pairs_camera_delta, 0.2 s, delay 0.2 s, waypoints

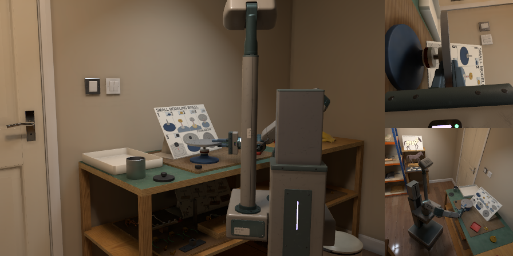R 112 75 1823, -98 0 19, -2 -99 -13, 10. Base. Camera 419, 0 -99 -13

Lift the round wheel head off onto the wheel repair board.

position x=+0 y=-32 z=-4 rotation rx=+0.2 ry=-0.2 rz=+1.1 grip=-10 | base forward=+0 left=+0 turn_left=+0.0
